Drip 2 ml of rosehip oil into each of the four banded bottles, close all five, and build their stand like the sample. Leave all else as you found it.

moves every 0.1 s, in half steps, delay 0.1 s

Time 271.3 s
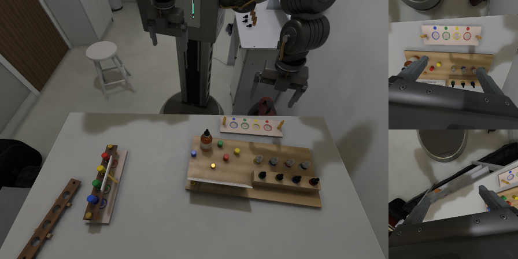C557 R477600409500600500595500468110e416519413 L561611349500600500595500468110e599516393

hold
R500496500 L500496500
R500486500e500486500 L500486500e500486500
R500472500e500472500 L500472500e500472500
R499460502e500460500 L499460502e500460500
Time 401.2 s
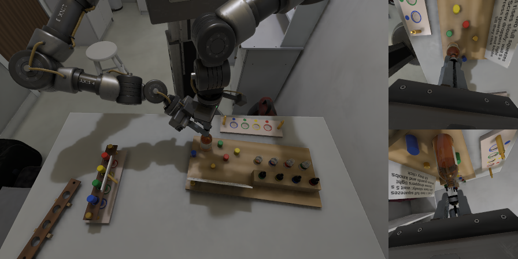C557 R512632334578553466540500592020e394581352 L510625335500600500460500408004e559529361

hold
hold
L498498499500500500522
hold
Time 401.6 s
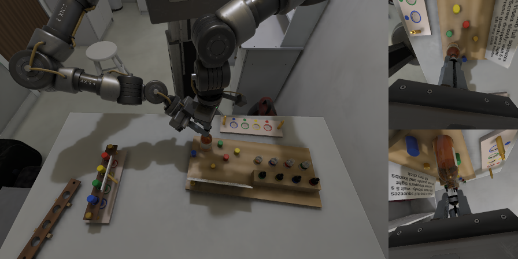C557 R512632334578553466540500592020e394581352 L510625335500600500460500408004e559529361

hold
L504500498
hold
hold
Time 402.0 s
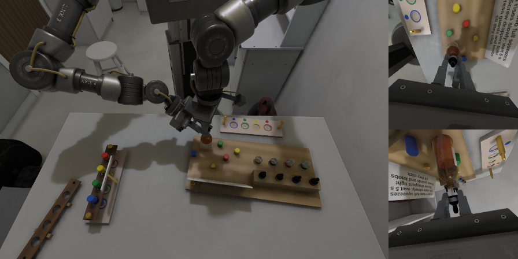C557 R512632334578553466540500592020e395581351 L510625335500600500460500408026e558529361

hold
hold
hold
L502500501
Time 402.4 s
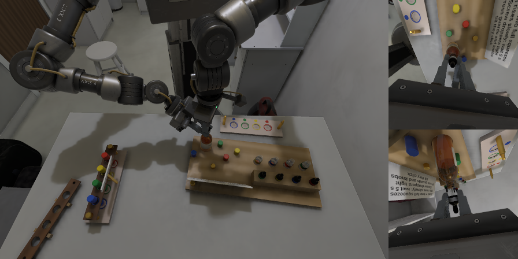C557 R512632334578553466540500592020e395581351 L510625335500600500460500408026e558529361

hold
L502500501
hold
hold
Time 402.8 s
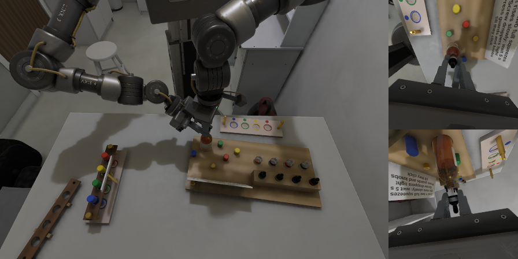C557 R512632334578553466540500592020e395581351 L510625335500600500460500408026e559529361

hold
hold
hold
hold
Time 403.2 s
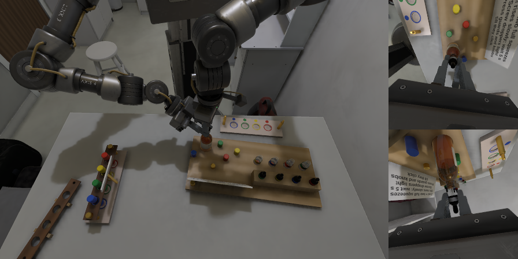C557 R512632334578553466540500592020e395581351 L510625335500600500460500408026e559529361

hold
hold
hold
hold
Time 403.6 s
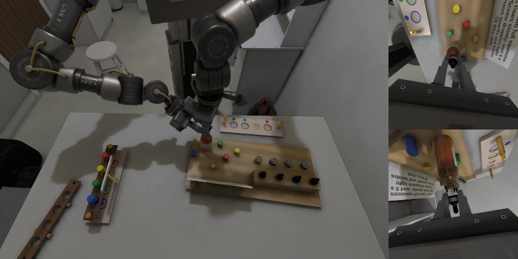C557 R512632334578553466540500592020e395581351 L510625335500600500460500408026e559529361

hold
hold
hold
hold
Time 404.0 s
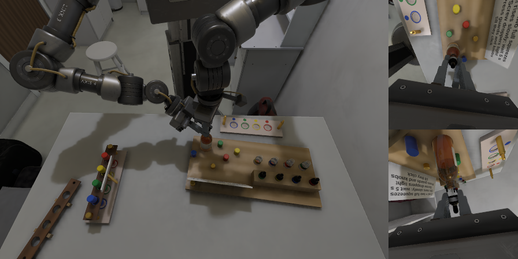C557 R512632334578553466540500592020e395581351 L510625335500600500460500408026e559529361

hold
hold
hold
hold
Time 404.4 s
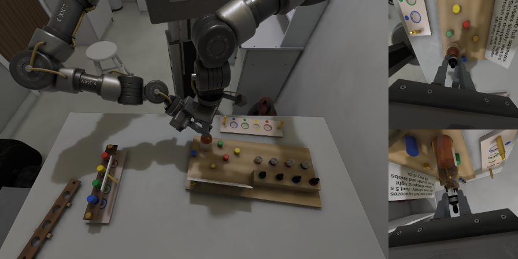C557 R512632334578553466540500592020e395581351 L510625335500600500460500408026e559529361

hold
hold
hold
hold
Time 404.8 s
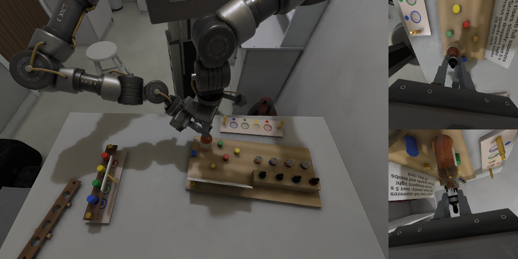C557 R512632334578553466540500592020e395581351 L510625335500600500460500408026e559529361

hold
hold
hold
hold
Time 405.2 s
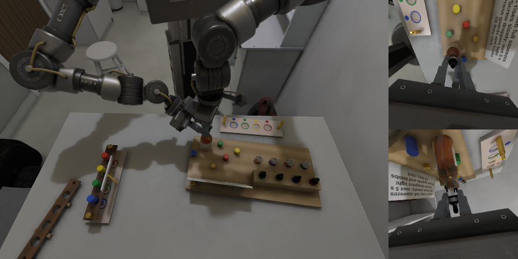C557 R512632334578553466540500592020e395581351 L510625335500600500460500408026e559529361

hold
hold
hold
hold
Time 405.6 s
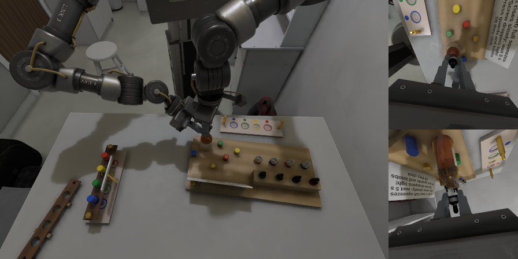C557 R512632334578553466540500592020e395581351 L510625335500600500460500408026e559529361

hold
hold
hold
hold
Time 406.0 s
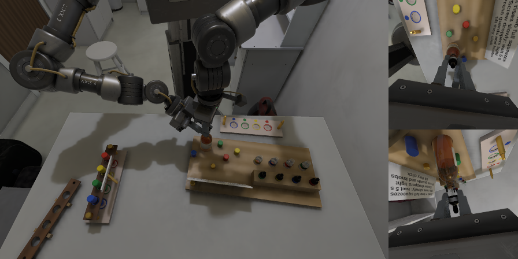C557 R512632334578553466540500592020e395581351 L510625335500600500460500408026e559529361

hold
hold
hold
hold
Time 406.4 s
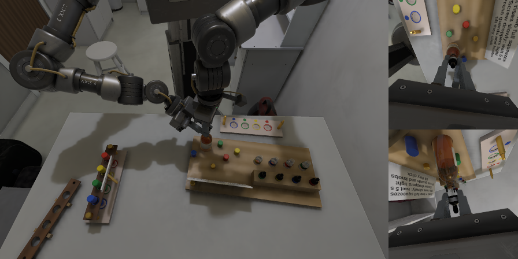C557 R512632334578553466540500592020e395581351 L510625335500600500460500408026e559529361

hold
hold
hold
hold
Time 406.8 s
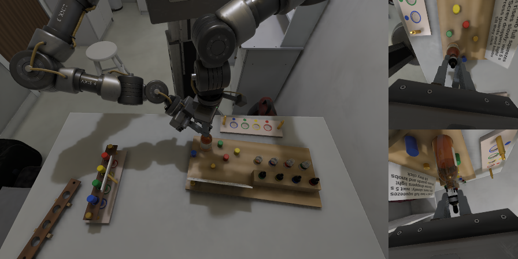C557 R512632334578553466540500592020e395581351 L510625335500600500460500408026e559529361

hold
hold
hold
hold
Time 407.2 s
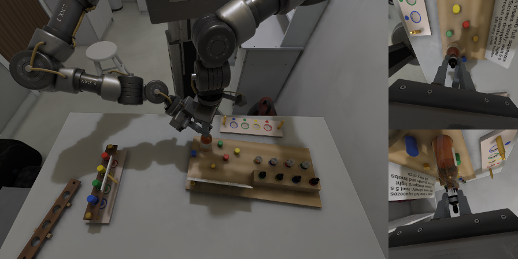C557 R512632334578553466540500592020e395581351 L510625335500600500460500408026e559529361

R500492500 L500482500
R500480500 L500464500
R500462500 L502446501
R499448502 L501436503
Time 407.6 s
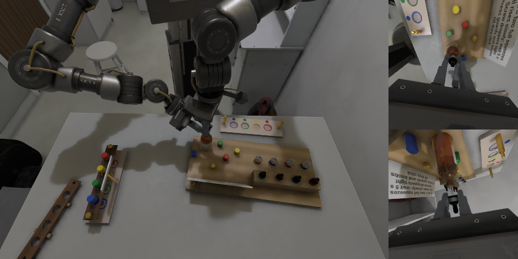C557 R512630334578553466540500592020e395580351 L510621335500600500460500408026e559526361

R501436503 L500426500
R502430501 L500428500
R500440500500498500500e500452477 L502442501
R501456498e502460480 L502458501
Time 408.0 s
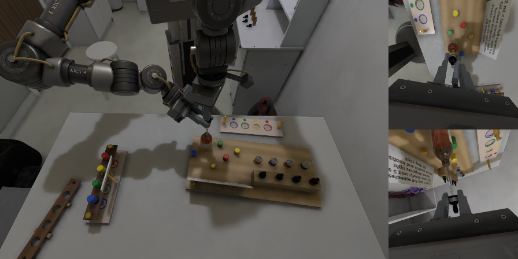C557 R512618334578553466540500592020e394572347 L510607335500600500460500408026e561517362

R508476498 L508476498e505472507
R519490495 L517488494e512474507
R538498490 L538498490e530486504
R560498484 L559500486e550496502
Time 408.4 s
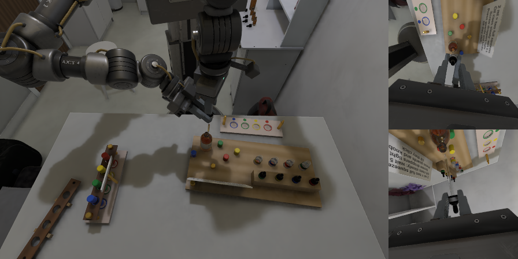C557 R514612334578553467540500592020e396567344 L512601335500600500460500408026e562511364

R584500480 L584502480e565496503
R600502475 L600502475e575496507
R606500474 L606500474e577496511
R606498474 L608500473e574496513
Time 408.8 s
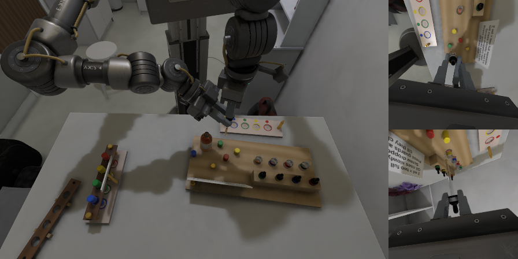C557 R530612330578553467539500592020e413568337 L528601330500600500460500408026e575510365

R606498474 L606500474500500500500e567494516
R606498474 L607500472
R606498474 L607498472
R607498472e606494502 L609498471
